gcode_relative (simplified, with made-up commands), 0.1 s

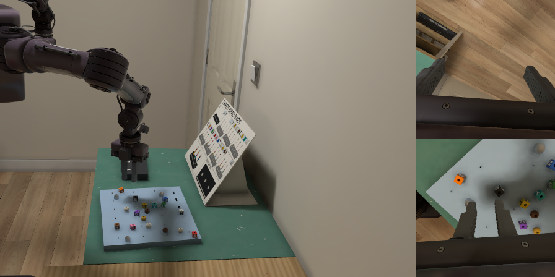R 381 -306 97, 0 0 -100, 56 -83 0, 25. L 350 373 320, 0 0 -100, 0 100 0, 110. Base. Camera -267 -1477 764, 59 72 -36, 79 -61 8

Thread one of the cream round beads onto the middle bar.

T1 G91 G1 X-11.0 Y-16.9 Z-6.6
